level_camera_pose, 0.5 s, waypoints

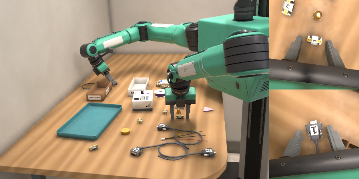R -158 534 1556, 46 87 18, 37 -1 -93, 50. L 141 537 1099, 2 96 29, 100 0 -7, 48. Base. Camera 557, -2 36 93, 100 7 0
R461634639546587518537499407050 L535634525502596529600500493048 B500500500

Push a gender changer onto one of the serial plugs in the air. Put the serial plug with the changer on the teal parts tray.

R462635639546587518537499407010 L536636525502596529600500493008
